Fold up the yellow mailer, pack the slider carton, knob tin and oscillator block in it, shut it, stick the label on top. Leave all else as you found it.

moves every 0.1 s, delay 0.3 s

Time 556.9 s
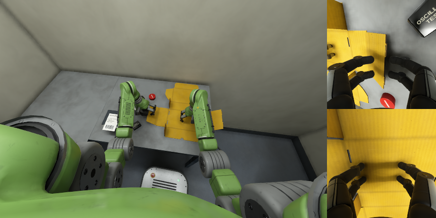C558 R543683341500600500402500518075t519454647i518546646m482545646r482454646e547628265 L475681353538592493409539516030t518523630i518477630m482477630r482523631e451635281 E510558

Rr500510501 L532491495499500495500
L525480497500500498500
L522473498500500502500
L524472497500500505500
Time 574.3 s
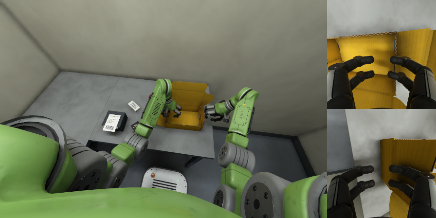C558 R569669339455589505412455511030t518477630i518523630m482522631r482477631e564619267 L513673345523597492405524522031t518524631i518477630m482477630r482522630e466634284 E510558

R490516503513501484500i500503502m500504502e483515472
R496517503519502485500i500505505 Lr500507504e496505496
R499518504522503486500i500507507 Lt501506505
R501516505523503487500i500505506m500499500
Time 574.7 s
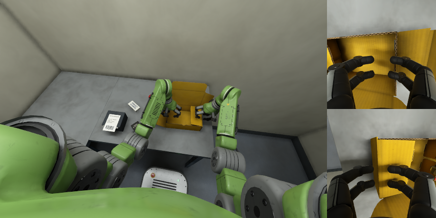C558 R559673341471596507405471510026t518477630i518519627m482520629r482477631e556622264 L513673345523597492405524522031t518524631i518477630m482477630r482522630e466634284 E510558

R502513505524503489500m500499500
R502511505525504490500i500499501
R501510505525504490500
R501508504520503492500i500496499
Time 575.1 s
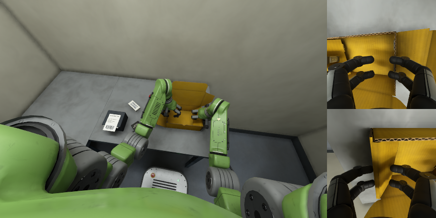C558 R559677344490594532401487508032t518477630i518525631m482524631r482477631e551630246 L513672345523597492405524522030t518523631i518477630m482477630r482523630e467633285 E510558

R500504502i500496498
R500502501503500499500i500495498 Lt500507504r500507504
Ri500495498
R501501500i500495498
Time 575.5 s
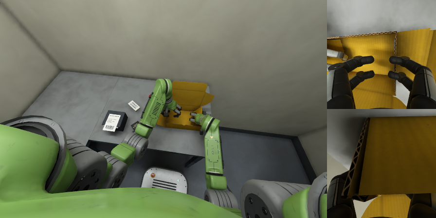C558 R559681347507576565401499511034t518477630i518527633m482523631r482477631e548635230 L513672345523597492405524522030t519523631i518477630m482477630r482523630e466633285 E510558

Ri500494497
Rt500503500i500497498m500496500r500504500
R502501500t500504500m500495500r500505500 Lt500506504
R503501500i500499499m500495500r500505500
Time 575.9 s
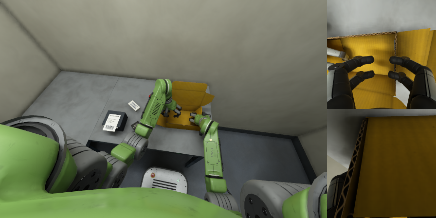C558 R559681347508574567401500511032t518477630i518526632m482523631r482477631e548636228 L513672345523597492405524522030t519523630i518477630m482477630r482523630e466633284 E510558

R503501500t500503500m500495500r500499500
R503500500t500502500i500499499m500495500
R503499500t500502500m500495500
R503499501t500503500m500499500
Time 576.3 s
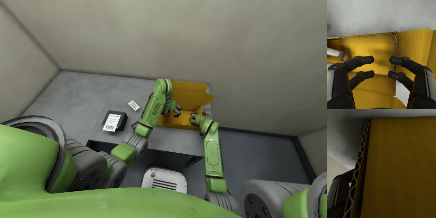C558 R560681347508574567401500511028t518480630i518525631m482519631r482481631e548636228 L513672345523597492405524522030t518523630i518477630m482477630r482523630e466633284 E510558

R503499501t500503500m500500499
R503499500t500503500
Rt500502500i500499500m500499499
Rt500502500i500499500 Lr500508505
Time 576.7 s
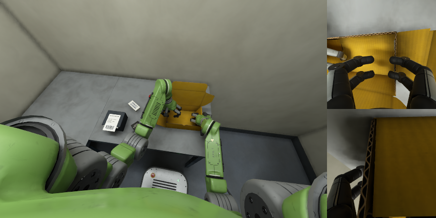C558 R561681346508574567401500511026t518483630i518525631m482517632r482478631e548636229 L513672345523597492405524522030t518523630i518477630m482477630r482523630e466633284 E510558

R501500501
Rt500502500 Lt500505504
hold
hold
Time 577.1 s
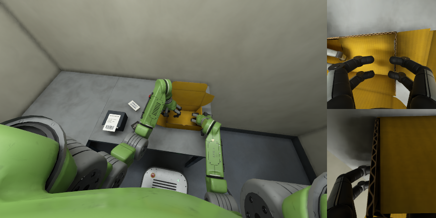C558 R562681346508574567401500511023t518486630i518526631m482519632r482478631e548636228 L513672345523597492405524521030t518523630i518477630m482477630r482523630e466633284 E510558

hold
Rt500498499i500496498m500495497r500504498
Rt500505496i500485493m500485492r500515493
Rt500511491i500475486m500476484r500523486
Rt500514490i500475485m500474482r500523485
Rt500513492i500480489m500476484r500516491
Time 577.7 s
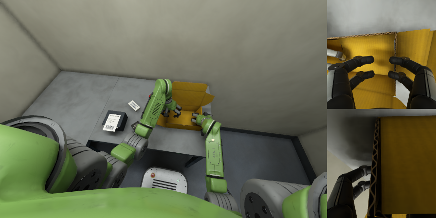C558 R562681346508574567401500511022t518488630i518526631m482519631r482479631e548636229 L513672345523597492405524521030t518523630i518477630m482477630r482523631e466633284 E510558

Rt500512493i500487494m500478486r500515492
hold
Ri500487494m500479486r500514492 L498513497498500499500t501506504r500509504
Rt501508495i500493497m500484490r500509495
Ri500494498
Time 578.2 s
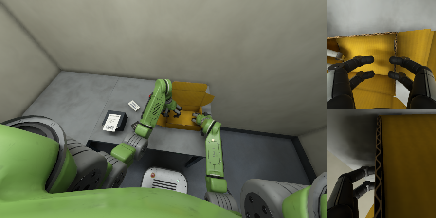C558 R562681346508574566401500511006t518491627i518513626m482512628r482490625e547636229 L513672345523597492405524521030t518523630i518477630m482477630r482522631e466634284 E510558

Ri500492497m500483489r500510494
hold
R500500501502502499500t500506496i500495498m500485491r500508496
R500500500504503497500t500505497i500497500m500488493r500506497
R500502500505503497500t500503498i500501501m500491494r500503498
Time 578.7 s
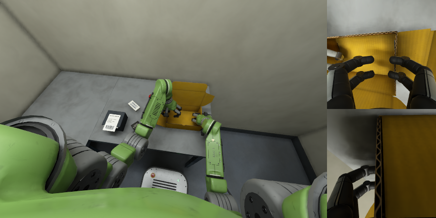C558 R562681346508574566401500511005t519492628i518513627m482512629r482491626e547636229 L513672345523597492405524521030t519523630i518477630m482477630r482523631e466633284 E510558

R500507500505502498500t499502499i500503502m500492495r500501499
R500511500t499501499i500504502m500494496r500500499
R500514500501501500500t500500501i500504502m500495497r500499500 Lt500505504
R500517500t500499501i500500499r500499500 Lt500505505
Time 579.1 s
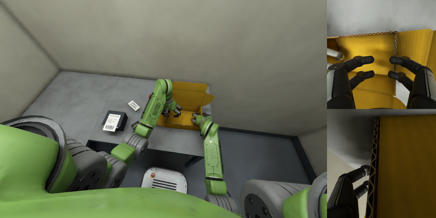C558 R562681346512571570401503514005t519492628i518513627m482512630r482491627e548636227 L513672345523597492405524521030t519523630i518477630m482477630r482523631e466633284 E510558

R500519499501502500500i500500499m500496498r500498501
R500519499 Lt500506505
Rm500497499r500498501
R501517500503501499500t500503500i500499500m500495499r500501501 Lr500506503
